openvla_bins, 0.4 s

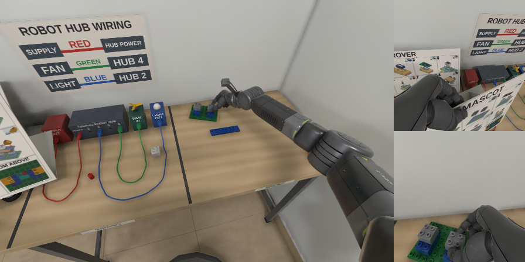R 72 -110 813, -62 46 64, 15 -73 67, 15, tips 17 26 124, 15 68 125, 7 45 63, -10 43 56, -22 42 51. L -638 -37 323, 65 53 55, 31 48 -82, 0, tips 16 -41 124, 21 -53 126, 5 -51 124, -12 -48 121, -28 -50 110. Base. Head -9 45. Camera 572, 1 -67 -74

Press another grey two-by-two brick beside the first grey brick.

128 126 127 128 128 129 59 127 121 128 128 133 128 128 128 130 128 128 129 128 127 128 128 128 128 128 128 128 0 128 128 128 128 128 128 128 128 128 128 128 128 128 128 128 128 128 128 128 128
